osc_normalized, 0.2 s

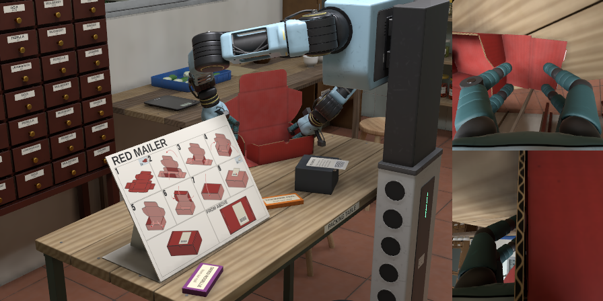R 376 -211 37, 69 -30 -66, 40 92 0, 5, tips 18 -11 129, 19 10 127, -19 9 128, -19 -12 129. L 475 87 91, -15 -29 -94, 38 86 -33, 44, tips 19 30 131, 19 -30 131, -19 -31 131, -19 30 131. Base. Camera -692 1664 739, 56 -76 -33, -81 -59 -1

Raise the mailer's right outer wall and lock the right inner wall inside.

[-0.035, -0.066, 0.000, 0.008, -0.010, -0.022, 1.00, 0.000, 0.000, 0.000, 0.000, 0.000, 0.000, 0.000, 0.000, 0.000, 0.000, 0.000, 0.000, 0.073, 0.022, -0.151, -0.209, 0.089, -0.028, 0.11, 0.000, 0.018, 0.000, 0.000, -0.019, 0.001, 0.000, -0.017, 0.000, 0.000, 0.017, 0.000, 0.000, 0.000, 0.000]
